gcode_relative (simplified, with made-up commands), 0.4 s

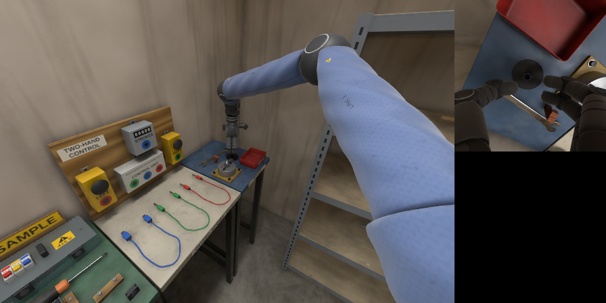R 987 -253 53, 0 0 -100, -96 28 0, 40, tips 0 -32 158, 15 31 160, -15 30 160. Base. Head -13 31. Camera 145 -26 582, 83 -20 -53, -23 -97 0

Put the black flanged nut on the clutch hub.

G91 G1 X3.4 Y-1.5 Z-7.5 A0.1 B0.0 C-5.6 S29.7
M100 (thumb) 0.0 5.8 0.0
M100 (index) 0.0 -7.0 0.1
M100 (middle) 0.0 -5.5 0.1
